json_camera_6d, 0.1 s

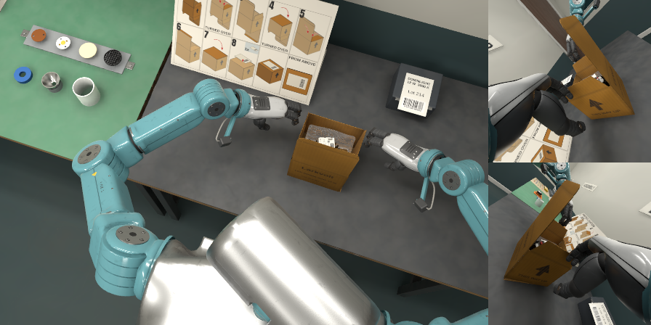R 326 -21 1191, -20 9 98, -66 -75 -7, 55, tips 15 12 124, 21 82 126, 4 82 125. L 89 -98 1222, 31 26 91, -94 24 25, 55, tips 15 -12 124, 21 -81 125, 4 -82 125. Base. Camera 2102, 0 -32 -95
{"right": {"position": [0.326, -0.021, 1.191], "rotation": [-0.724, 0.658, -0.208, -0.660, -0.748, -0.070], "gripper": 0.055, "thumb": [0.015, 0.012, 0.124], "index": [0.021, 0.082, 0.126], "middle": [0.004, 0.082, 0.125]}, "left": {"position": [0.089, -0.098, 1.222], "rotation": [0.154, 0.935, -0.319, -0.939, 0.239, 0.248], "gripper": 0.055, "thumb": [0.015, -0.012, 0.124], "index": [0.021, -0.081, 0.125], "middle": [0.004, -0.082, 0.125]}, "base": [0.000, 0.000, 0.000]}

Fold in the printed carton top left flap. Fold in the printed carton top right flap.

{"right": {"position": [0.326, -0.019, 1.195], "rotation": [-0.730, 0.648, -0.217, -0.651, -0.756, -0.067], "gripper": 0.055, "thumb": [0.015, 0.012, 0.124], "index": [0.021, 0.082, 0.126], "middle": [0.004, 0.082, 0.125]}, "left": {"position": [0.089, -0.098, 1.222], "rotation": [0.154, 0.935, -0.319, -0.939, 0.239, 0.248], "gripper": 0.055, "thumb": [0.015, -0.012, 0.124], "index": [0.021, -0.082, 0.125], "middle": [0.004, -0.082, 0.125]}, "base": [0.000, 0.000, 0.000]}
